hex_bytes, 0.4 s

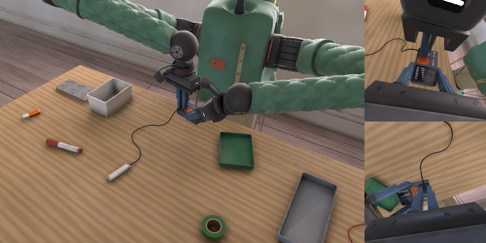R 6 577 792, 0 100 1, -73 0 68, 11. L 48 595 767, -56 64 53, 68 0 73, 55. Camera 1541, 0 64 77, 100 -1 0

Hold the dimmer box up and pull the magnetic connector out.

7F48096F3800800800FFF803804800800800800983
